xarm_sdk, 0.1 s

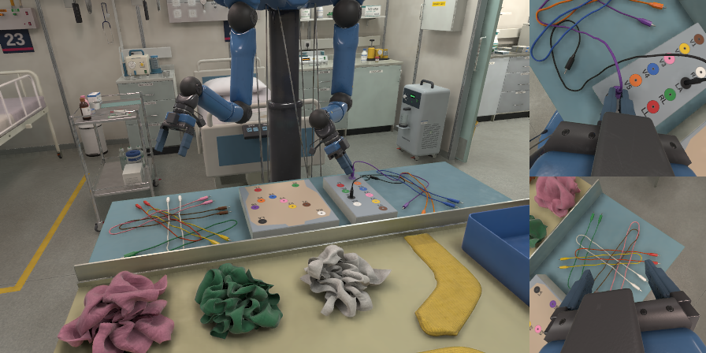R 430 -531 223, 45 -40 -80, -67 -74 0, 94. L 439 105 75, 39 43 -82, 74 -67 0, 10. Base. Camera 1573 -434 630, -89 17 -42, 20 98 -3
right.set_servo_cartesian([430.3, -531.4, 223.2, 179.8, -37.0, -41.8])
right.set_gripper_position(850)
left.set_servo_cartesian([438.9, 105.0, 74.5, 179.9, -35.1, 47.9])
left.set_gripper_position(90)
base.move(0.0, 0.0, 0.0)

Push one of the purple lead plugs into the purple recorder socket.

right.set_servo_cartesian([430.4, -531.3, 223.0, 179.8, -37.0, -41.8])
left.set_servo_cartesian([437.7, 105.2, 70.3, 180.0, -34.6, 47.8])
left.set_gripper_position(1)
base.move(0.0, 0.1, 0.0)
